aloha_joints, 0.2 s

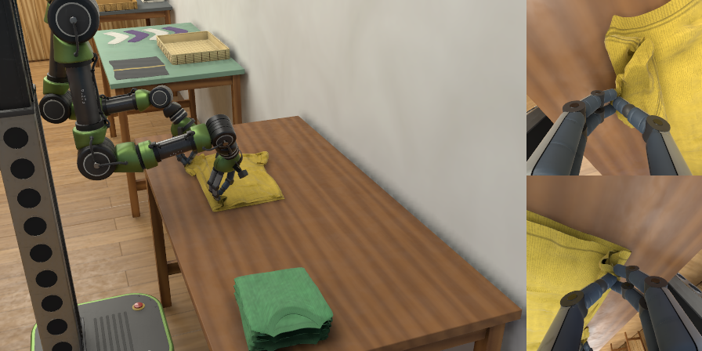R joints 4 -6 108 27 -84 153, 418 -179 45, -29 14 -95, -84 -51 18, 0, tips 0 -5 146, 12 7 148, -12 0 147. L joints -14 -20 119 12 -60 161, 383 122 38, 0 0 -100, 85 -52 0, 0, tips 0 7 146, 12 -5 148, -12 -4 148. Torso joints 671. Base. Camera 62 -1770 876, 27 86 -43, 95 -31 -3
[-0.252, -0.356, 2.077, 0.217, -1.052, 2.804, 0.00, 0.000, 0.007, 0.146, 0.012, -0.005, 0.148, -0.012, -0.004, 0.148, 0.072, -0.100, 1.878, 0.473, -1.462, 2.668, 0.00, 0.000, -0.005, 0.146, 0.012, 0.007, 0.148, -0.012, 0.000, 0.147, 0.671, 0.000, 0.000, 0.000]

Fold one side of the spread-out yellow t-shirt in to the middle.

[-0.251, -0.357, 2.128, 0.224, -1.106, 2.796, 0.00, 0.000, -0.010, 0.138, 0.012, 0.010, 0.141, -0.012, 0.010, 0.141, 0.082, -0.193, 1.989, 0.488, -1.406, 2.630, 0.00, 0.000, 0.011, 0.138, 0.012, -0.009, 0.141, -0.012, -0.011, 0.141, 0.671, 0.000, 0.000, 0.000]
